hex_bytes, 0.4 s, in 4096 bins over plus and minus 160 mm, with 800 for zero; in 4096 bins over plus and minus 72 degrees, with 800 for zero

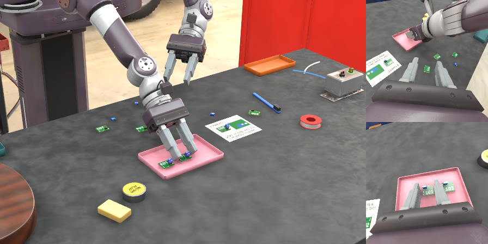R 15 702 1154, 46 64 -61, -80 1 -60, 36. L -5 616 1382, -26 54 -80, -95 -1 30, 44. Camera 1585, 1 48 88, 100 -2 0

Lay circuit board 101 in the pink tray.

8C680D7408108047FC88683583E8368127AE7C3886
